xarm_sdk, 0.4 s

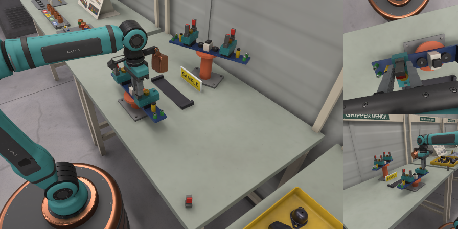R 457 -12 174, 0 0 -100, -16 99 0, 27. Base. Camera 221 -806 787, 32 67 -67, 90 -44 0
arm.set_servo_cartesian([457.5, -12.0, 173.7, -179.9, -0.2, -170.9])
arm.set_gripper_position(212)
base.move(0.0, 0.0, 0.0)

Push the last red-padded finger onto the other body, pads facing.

arm.set_servo_cartesian([457.3, -43.0, 218.1, -179.9, -0.2, -167.1])
